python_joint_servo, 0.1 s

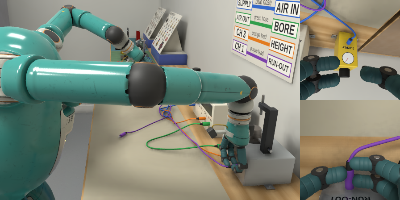R joints 98 49 -89 60 103 -77 -63, 609 -233 39, 0 1 -100, -5 100 1, 3, tips 0 -12 128, 12 8 131, -12 9 130. L joints 66 105 -52 138 50 -68 -6, 465 384 174, 70 23 -67, -28 96 4, 23, tips 0 20 129, 12 -20 131, -12 -19 130. Torso joints 463. Base. Camera 272 -952 512, 13 93 -34, 99 -13 2
right.servo_j([1.715, 0.849, -1.561, 1.048, 1.793, -1.353, -1.092])
right.gripper.move(0.003)
right.move_thumb(0.000, -0.012, 0.128)
right.move_index(0.012, 0.008, 0.131)
right.move_middle(-0.012, 0.009, 0.130)
left.servo_j([1.143, 1.829, -0.913, 2.414, 0.881, -1.192, -0.112])
left.gripper.move(0.023)
left.move_thumb(0.000, 0.020, 0.129)
left.move_index(0.012, -0.020, 0.131)
left.move_middle(-0.012, -0.019, 0.130)
torso.move(0.463)
base.move(0.000, 0.000, 0.000)

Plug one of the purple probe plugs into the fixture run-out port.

right.servo_j([1.715, 0.825, -1.556, 0.992, 1.795, -1.355, -1.124])
right.gripper.move(0.000)
right.move_thumb(0.000, 0.004, 0.118)
right.move_index(0.012, -0.008, 0.121)
right.move_middle(-0.012, -0.005, 0.121)
left.servo_j([1.144, 1.820, -0.914, 2.405, 0.881, -1.195, -0.117])
left.move_thumb(0.000, 0.021, 0.129)
left.move_middle(-0.012, -0.019, 0.131)
